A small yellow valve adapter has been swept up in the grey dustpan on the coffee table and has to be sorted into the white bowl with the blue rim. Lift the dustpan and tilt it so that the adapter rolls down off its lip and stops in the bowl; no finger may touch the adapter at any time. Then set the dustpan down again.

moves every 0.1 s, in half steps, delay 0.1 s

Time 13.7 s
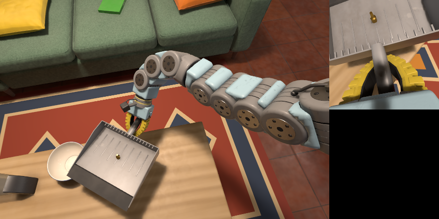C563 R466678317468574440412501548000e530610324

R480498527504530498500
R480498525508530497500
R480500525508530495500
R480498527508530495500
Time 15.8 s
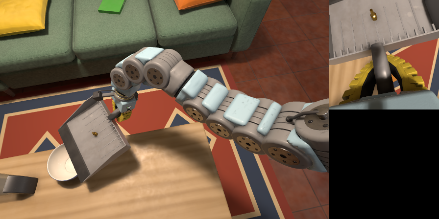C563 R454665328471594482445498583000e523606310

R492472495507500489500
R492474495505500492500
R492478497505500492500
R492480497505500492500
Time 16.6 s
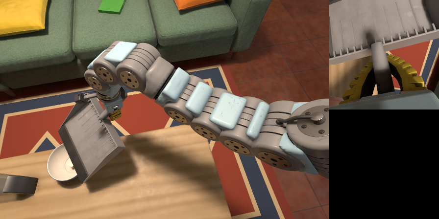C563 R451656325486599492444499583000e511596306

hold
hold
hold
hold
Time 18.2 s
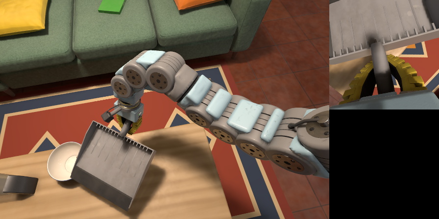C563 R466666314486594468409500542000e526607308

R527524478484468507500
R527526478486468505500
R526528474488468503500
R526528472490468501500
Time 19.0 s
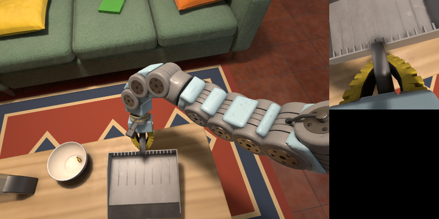C563 R478683303503587450400500493000e524611310

R504556496500492502500
R502546500504496502500
R502534502506498502500
R500520504506500502500
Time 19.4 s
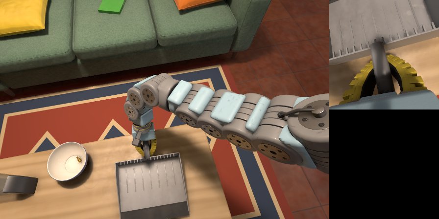C563 R479696302506587451401499486000e519612309

R498508506506500502500
hold
hold
hold
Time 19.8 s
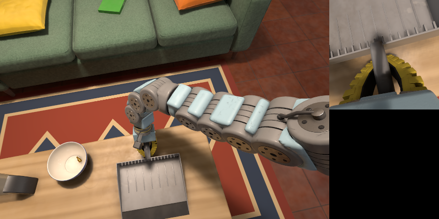C563 R479699302506589454401499486000e519613308

R498500500502500498540
R498500500502500498540
R498500500500500500540
R502500502500500500534
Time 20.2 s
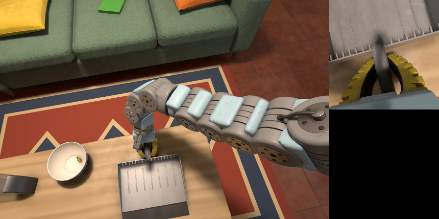C563 R479699302507589455401500486025e518612308

hold
hold
hold
R498482502
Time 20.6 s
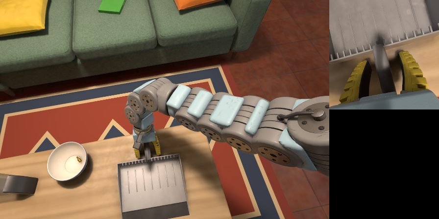C563 R479699302507589455401500486060e519612308

R498454504
R500432506
R501418510
R499424512
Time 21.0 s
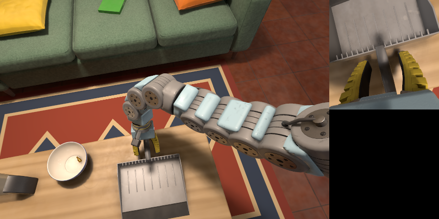C563 R479689303506589456401500486060e523613307

R499440508
R498452504
R498474502
R500490502
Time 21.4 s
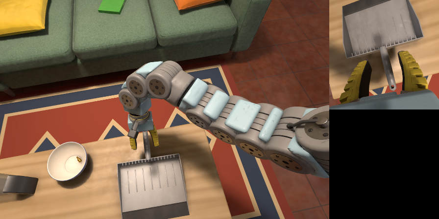C563 R479675305506590456401499486060e525610308

hold
hold
hold
hold
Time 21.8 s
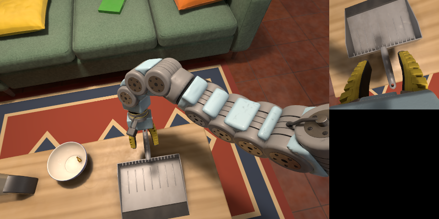C563 R479674305506589455401500486060e525609309

hold
hold
hold
hold
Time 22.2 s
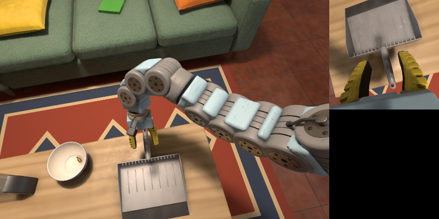C563 R479674305507589455401500486060e525609309

hold
hold
hold
hold
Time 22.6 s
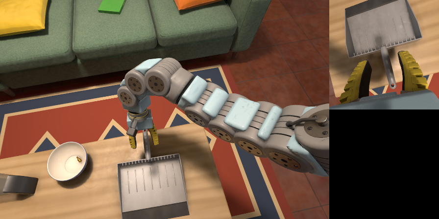C563 R479674305507589455401500486060e525609309

done
